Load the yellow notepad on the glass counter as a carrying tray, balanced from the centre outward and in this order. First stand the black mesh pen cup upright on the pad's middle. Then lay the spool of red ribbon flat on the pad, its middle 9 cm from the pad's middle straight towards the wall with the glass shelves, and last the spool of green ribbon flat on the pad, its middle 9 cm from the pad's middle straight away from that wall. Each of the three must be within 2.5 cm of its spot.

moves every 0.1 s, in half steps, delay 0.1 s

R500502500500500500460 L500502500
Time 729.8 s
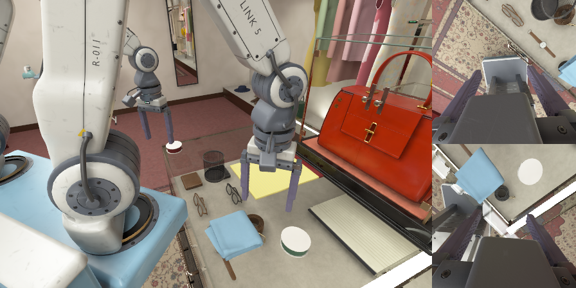C531 R520588332500600500591500460080e474470319 L448588405500600500591500460080e402478374

R497504509500500500460 L490502503
R494508523500500500465 L478502509
R487514552 L452502521
R480522584 L423502534
R472528613 L397502546
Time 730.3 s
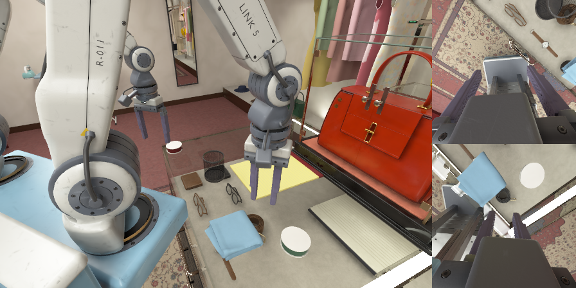C531 R519589337500600500591500460030e474470321 L444588407500600500591500460080e400477374

R466530629 L378502554
R464532636 L371502556
R463534639 L369502557
R466534642 L368502555
R464534643 L368502555
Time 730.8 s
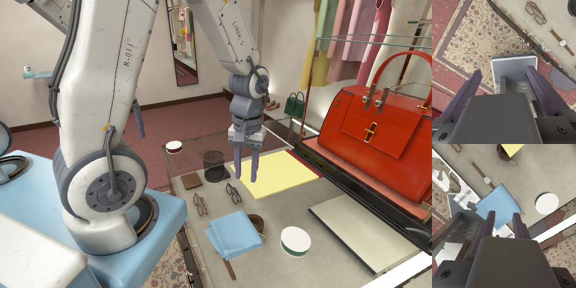C531 R512595363500600499591500460030e478473333 L419588419501600500591499460080e388474376

R464534643 L376502553
R464534641 L391502546
R465534640 L415502536
R465532640 L441502524
R467528631 L465502515
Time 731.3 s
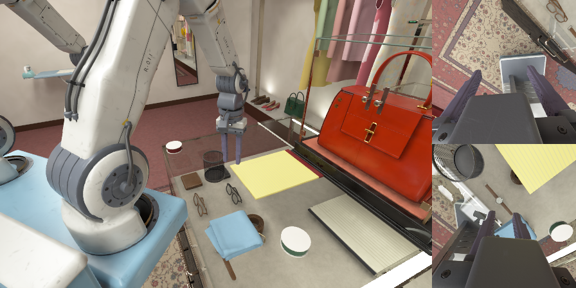C531 R506602392500600499591500460030e479481352 L396588428501600500591499460080e379473379

R469524616
R476518591
R484514565 L498502501
R491508538
R496504520
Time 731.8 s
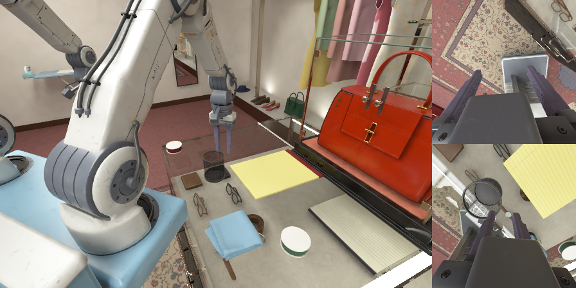C531 R500605413500600499591500460030e478491365 L393588430500600500591500460080e377473380

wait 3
R500502500
hold
L500504500
R500504500
hold
L500504500
hold
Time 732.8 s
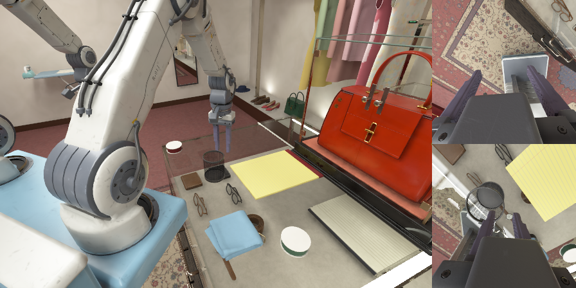C531 R500606414500600500591500460030e478492367 L393588430500600500591500460080e377473380

hold
hold
R500516500
R500532500
R500552500
R500564500500500500486
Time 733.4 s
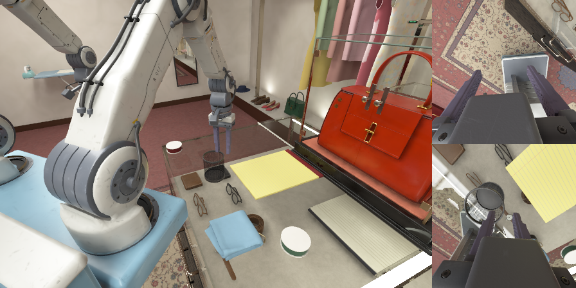C531 R500610415500600500591500460030e479494369 L393588430500600500591500460080e377473380

R500566500
R500560500
R500544500
R500532500
hold
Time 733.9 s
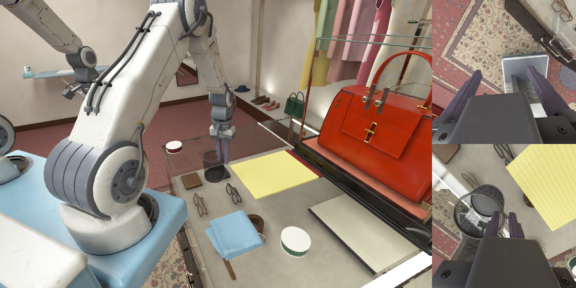C531 R500620415500600500591500460016e481500373 L393588430500600500591500460080e377473380

hold
hold
R500502500500500500484
hold
hold
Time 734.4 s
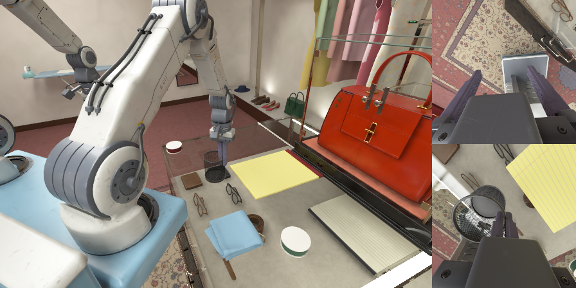C531 R500621415500600500591500460002e481501374 L393588430500600500591500460080e377473380

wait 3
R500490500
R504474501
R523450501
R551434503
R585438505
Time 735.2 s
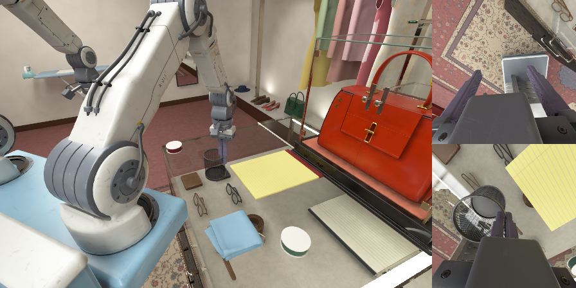C531 R502616415500600500591500460002e481498371 L393588430500600500591500460080e377473380

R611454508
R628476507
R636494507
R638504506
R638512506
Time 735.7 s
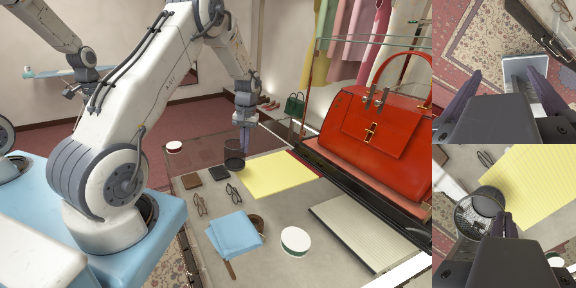C531 R525609416500600500591500460000e493503368 L393588430500600500591500460080e377473380

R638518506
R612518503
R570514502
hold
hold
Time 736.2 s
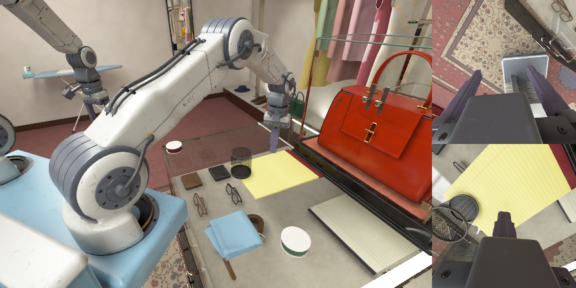C531 R547611417499600500591500460000e503515369 L393588430500600500591500460080e377473380

hold
hold
R487496498500500500530
R472488498
R443472497
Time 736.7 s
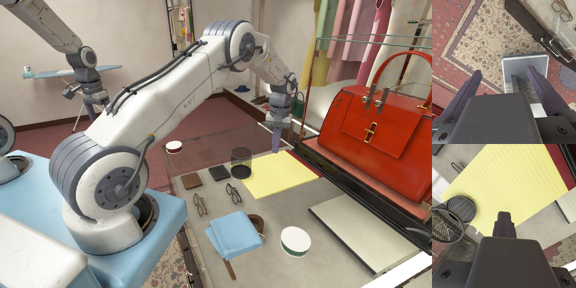C531 R547611417500600500591500460028e503514369 L393588430500600500591500460080e378473380

R419462494
R408464493
R410474492
R429486494500500500500
R449492497
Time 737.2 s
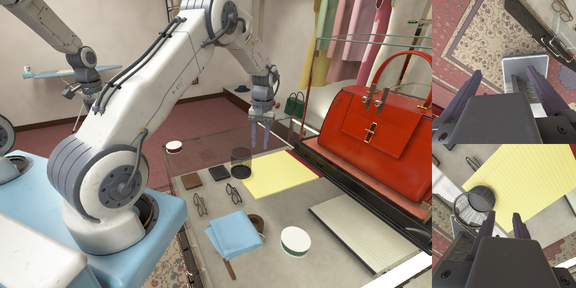C531 R530604416500600500592500460030e493501367 L393588430500600500591500460080e377473380

R472496496
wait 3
R500502500
hold
R500510500
R498522501
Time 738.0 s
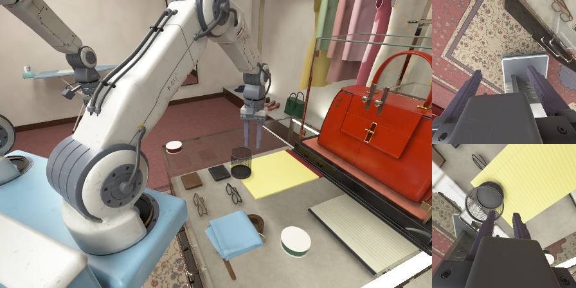C531 R527604415500600500591500460030e491499366 L393588430500600500591500460080e377473380

R496540501
R496558501
R498566501500500500486
R500564500
R500552500
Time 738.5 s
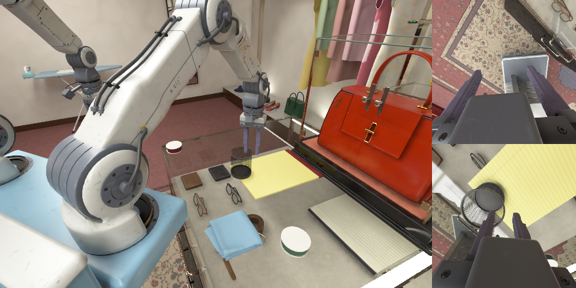C531 R526613416500600500591500460017e493505370 L393588430500600500591500460080e377473380

R500538500
R500526500
hold
hold
hold
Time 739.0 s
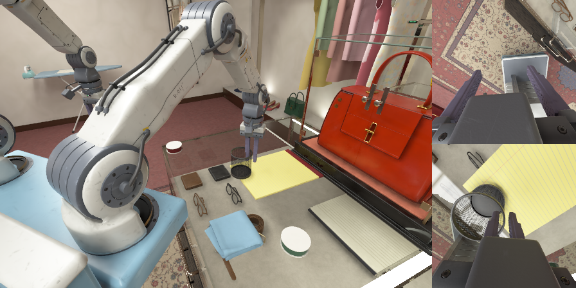C531 R526619416500600500591500460016e494507371 L393588430500600500591500460080e377473380

R500502500500500500484
hold
hold
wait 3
R500490500
R502476499
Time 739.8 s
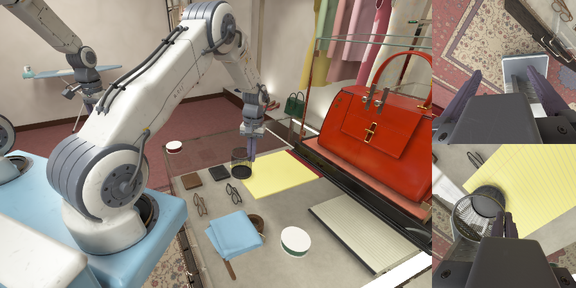C531 R526619416500600500591500460002e494508371 L393588430500600500591500460080e377473380

R521452502
R545440503
R581446505
R604468506
R619494506
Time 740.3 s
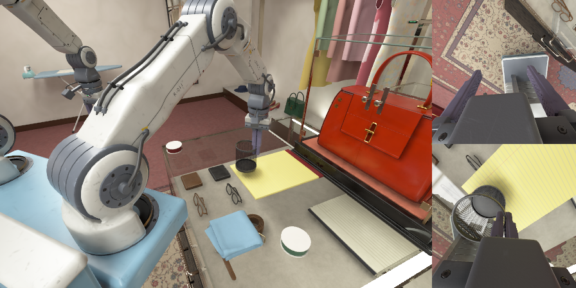C531 R534610416500600500591500460002e498507368 L393588430500600500591500460080e377473380

R619514506
R606526505
R587530505
R562526504
R540520502
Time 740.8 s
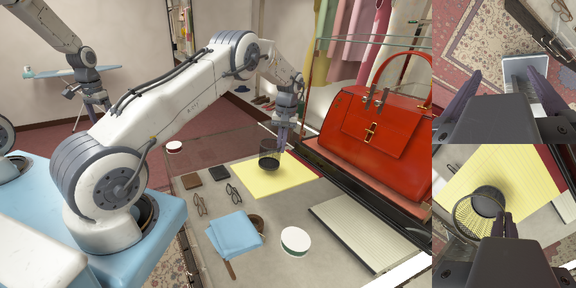C531 R556613417500600500591500460002e508525369 L393588430500600500591500460080e377473380

R521514500
hold
hold
hold
R499508502
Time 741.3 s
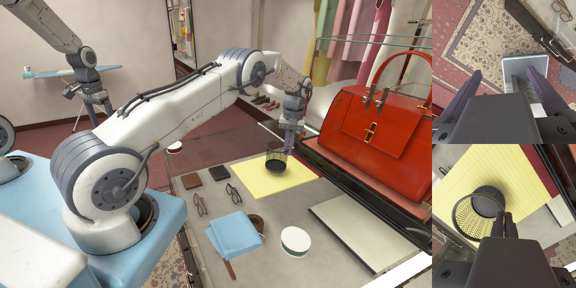C531 R560615417500600500591500460002e510528369 L393588430500600500591500460080e377473380

R499516502
R499522502
R499524502
R499520502
R499514502
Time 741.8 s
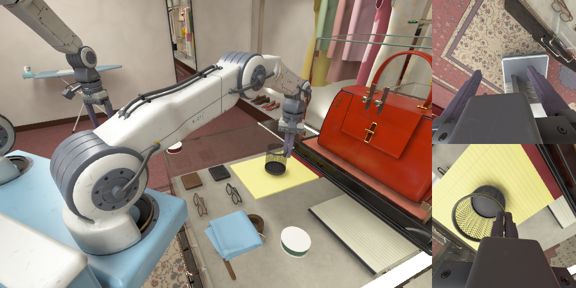C531 R560618418500600500591500460002e510531370 L393588430500600500591500460080e377473380

hold
R500504500
hold
hold
R500502500500500500526
hold
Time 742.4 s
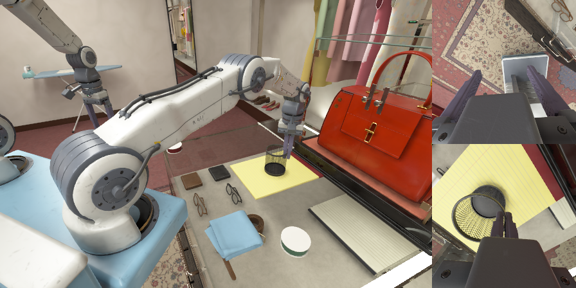C531 R560619418500600500591500460008e510531370 L393588430500600500591500460080e377473380

hold
hold
R500500500
R499488498
R500470500
R498438501
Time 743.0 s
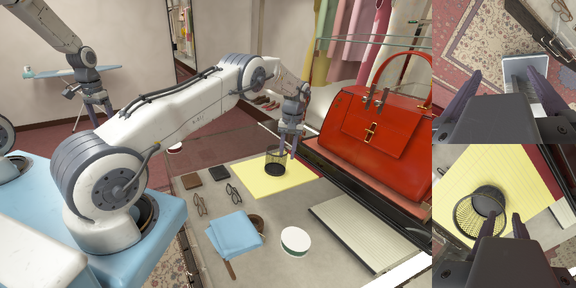C531 R560617418500600500591500460028e510530369 L393588430500600500591500460080e377473380

R491414505
R457412517502496499500
R421430530503490497540
R390458544505486496540
R375480551506486494540
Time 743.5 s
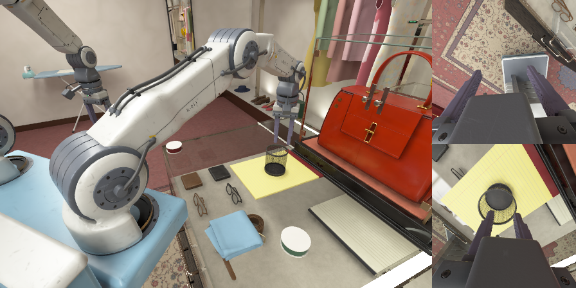C531 R552603421501600501593499462049e506519369 L393588430500600500591500460080e377473380

R370500552507486496516
R368510553509484495500
R370520552510484497500
R370524554510484497500
R370530554510484497500
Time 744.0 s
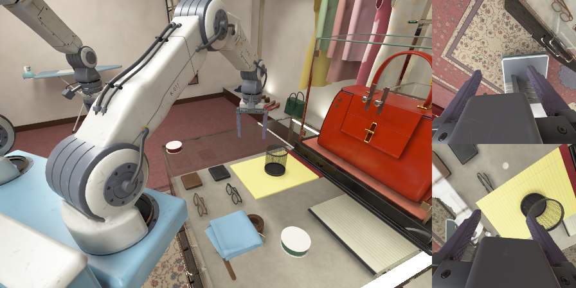C531 R523604433505600508596498474080e488505373 L393588430500600500591500460080e378473380

R370534554510484497500
R370536552511484496500
R372536552512486498500
R370536552512486498500
R372536554511486501500
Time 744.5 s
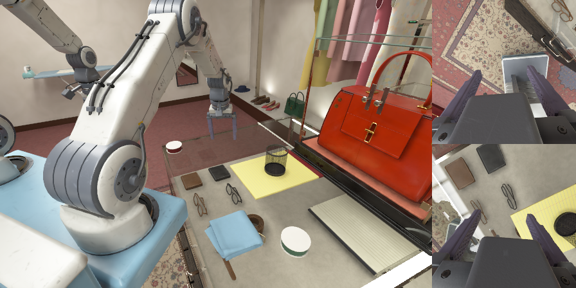C531 R499610443506599515598497483080e477504378 L393588430500600500591500460080e377473380

R370536554511484501500
R370536554511484501500
R368534555511484501500
R368532553511484503500
R370530552511484503500
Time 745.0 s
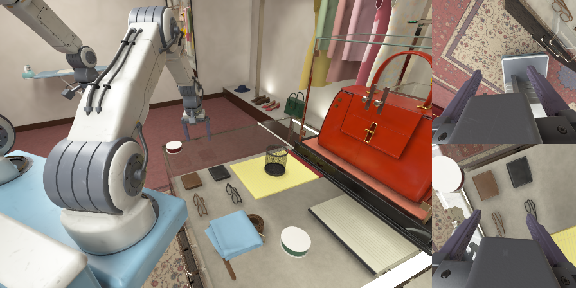C531 R470617456503597523600498495080e461509385 L393588430500600500591500460080e377473380

R372526552509484503500
R384520546507486502500
R400514541505488503500
R425510529505492503500
R450508520503494503500
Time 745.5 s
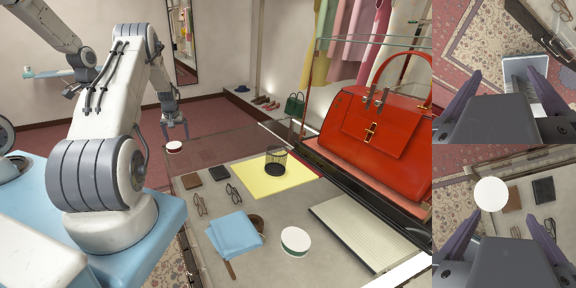C531 R449621464500596528600499503080e451515388 L393588430500600500591500460080e377473380

R472504511502496501500
hold
hold
hold
hold
R499516502
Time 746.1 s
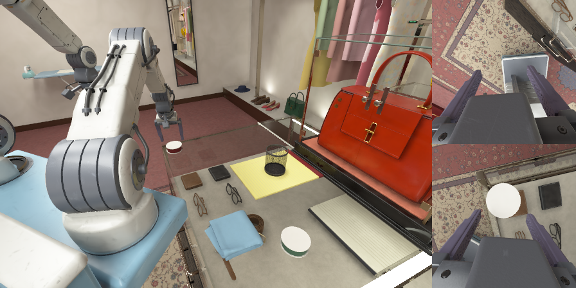C531 R444621466498596529600500506080e448517389 L393588430500600500591500460080e377473380

R498530507
R497548518
R496556526
R497556530
R497548530
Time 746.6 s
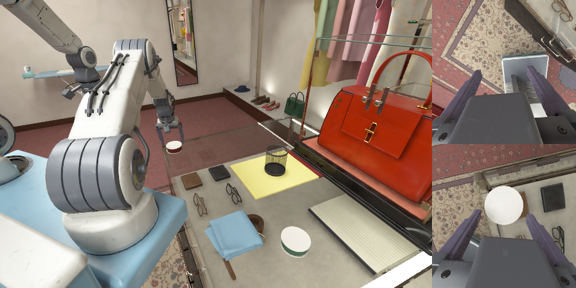C531 R443630470498596529600500506080e448526392 L393588430500600500591500460080e377473380

R499536523
R499526517
hold
hold
hold
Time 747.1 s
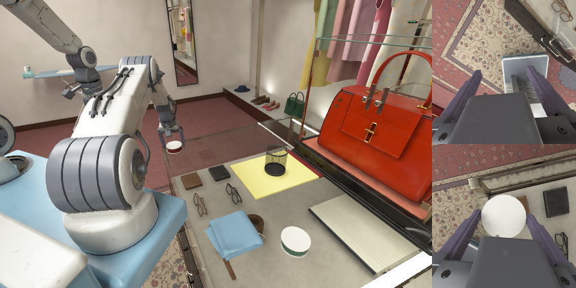C531 R443634473498596529600500506080e448533394 L393588430500600500591500460080e377473380

hold
R500502500500500500497
hold
R500502500500500500497
hold
R500502500500500500497
hold
R500502500500500500497
hold
R500502500500500500497
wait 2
R500488500
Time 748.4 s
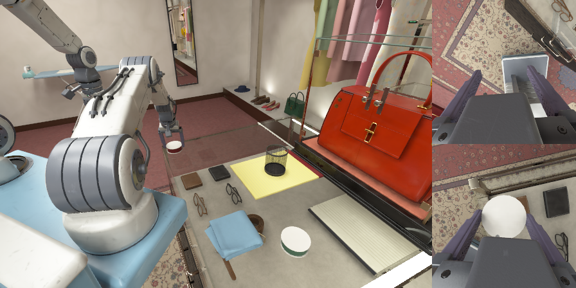C531 R443634473498596529600500506075e448533394 L393588430500600500591500460080e377473380

R508470498
R535450491500506500500
R569440481500514500500
R603442475500520500500
R625450472500524500500
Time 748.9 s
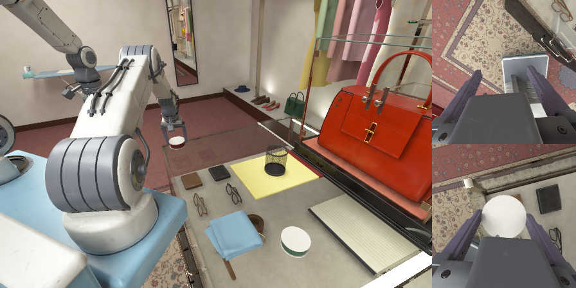C531 R449627472499596529600500501075e450527393 L393588430500600500591500460080e377473380

R638462472500528500500
R645472475500530500500
R647480476500530500500
R650488477500530500500
R650494479500530500500
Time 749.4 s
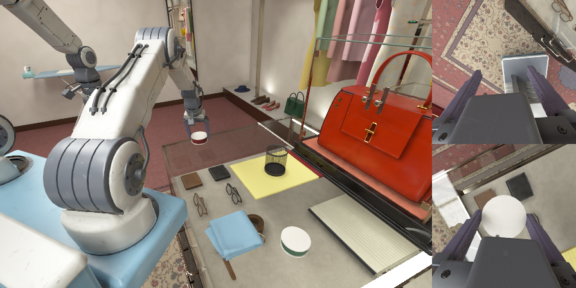C531 R481619466505596529598501480075e466517388 L393588430500600500591500460080e377473380

R649498480499532498500
R648504478499532498500
R648506478499530498500
R649510475500530500500
R649512473500528500500
